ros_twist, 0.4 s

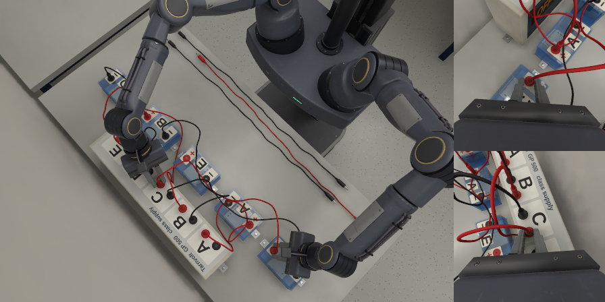R 683 -23 130, 13 49 -86, 97 -25 0, 18. L 568 349 76, 29 -41 -86, -82 -58 0, 21. Base. Camera 690 268 1131, -20 -21 -96, -73 68 0

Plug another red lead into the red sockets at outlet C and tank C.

right_twist: {linear: {x: -0.001, y: 0.003, z: 0.014}, angular: {x: 0.00, y: 0.00, z: 0.00}}
right_gripper: {position: 0.021}
left_twist: {linear: {x: -0.004, y: 0.005, z: 0.007}, angular: {x: 0.00, y: 0.00, z: 0.00}}
left_gripper: {position: 0.021}
cmd_vel: {linear: {x: 0.000, y: 0.000}, angular: {z: 0.000}}
